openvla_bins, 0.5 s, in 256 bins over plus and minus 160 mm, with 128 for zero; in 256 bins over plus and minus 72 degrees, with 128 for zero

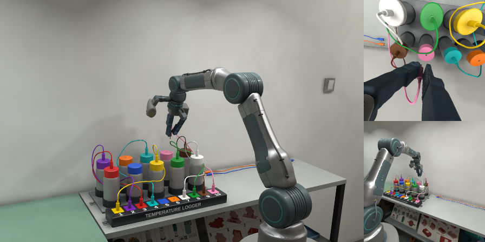R -56 54 1696, -20 85 49, -94 -3 -33, 11. Base. Camera 691, 3 -97 -22

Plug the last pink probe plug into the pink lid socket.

118 158 134 131 133 130 0 128 128 128
